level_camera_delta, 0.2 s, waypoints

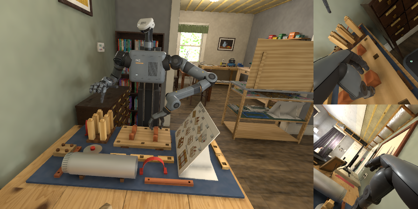R -352 308 943, 2 65 -76, 1 -76 -65, 96, tips 17 -13 122, 29 106 123, 6 107 125, -18 107 121. L 24 527 977, -3 100 -6, 100 3 0, 45, tips 17 -16 124, 26 -77 125, 6 -77 125, -15 -78 121. Base. Camera 1322, 2 34 94, 100 -5 0

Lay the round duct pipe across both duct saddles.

R500500500t500500500i500500500m500500500r500500500 L515469479501497500499t501501500i500500500m500499500r500501500 B500500500
